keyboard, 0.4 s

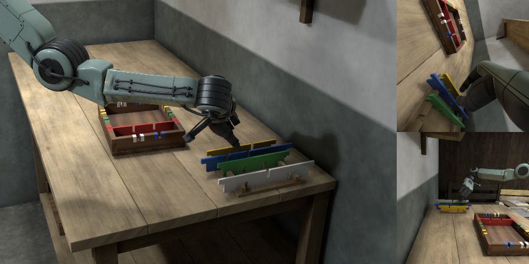R 101 572 1142, 51 82 27, -35 -9 93, 3, tips 19 40 148, 21 73 150, 8 52 89, -14 48 80. Base. Camera 662, 1 44 90, 100 -3 0

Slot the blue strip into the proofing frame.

> f1
